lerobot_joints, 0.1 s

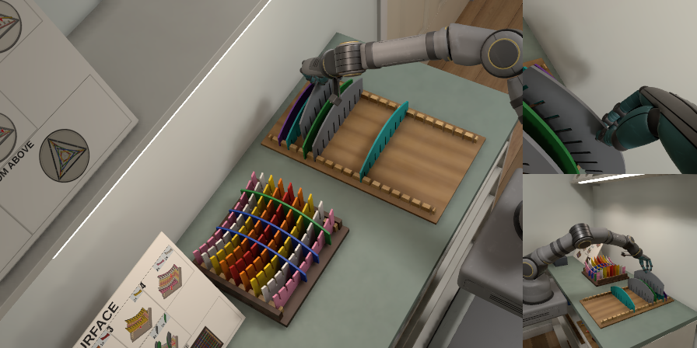R joints 40 55 57 79 -86 42 35, 659 -80 161, 6 -31 -95, 100 5 5, 0, tips 13 33 104, 18 44 106, 3 46 105. Torso joints 580. Base. Camera 9 821 1453, 40 -39 -83, -82 -55 -14
{"j1.pos": 39.6, "j2.pos": 54.8, "j3.pos": 56.7, "j4.pos": 78.6, "j5.pos": -86.5, "j6.pos": 42.2, "j7.pos": 35.3, "grip.pos": 0, "thumb_x.pos": 12.8, "thumb_y.pos": 32.7, "thumb_z.pos": 104.4, "index_x.pos": 18.1, "index_y.pos": 44.3, "index_z.pos": 105.9, "middle_x.pos": 2.9, "middle_y.pos": 45.7, "middle_z.pos": 105.3, "t1.pos": 580.2, "forward.pos": 0.0, "left.pos": 0.0, "turn_left.pos": 0.0}

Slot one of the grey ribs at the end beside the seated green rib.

{"j1.pos": 41.0, "j2.pos": 51.4, "j3.pos": 62.9, "j4.pos": 74.1, "j5.pos": -78.9, "j6.pos": 49.0, "j7.pos": 25.5, "grip.pos": 0, "thumb_x.pos": 13.8, "thumb_y.pos": 44.0, "thumb_z.pos": 100.6, "index_x.pos": 17.2, "index_y.pos": 36.3, "index_z.pos": 102.9, "middle_x.pos": 3.9, "middle_y.pos": 43.2, "middle_z.pos": 104.3, "t1.pos": 580.3, "forward.pos": 0.0, "left.pos": -0.2, "turn_left.pos": 0.0}
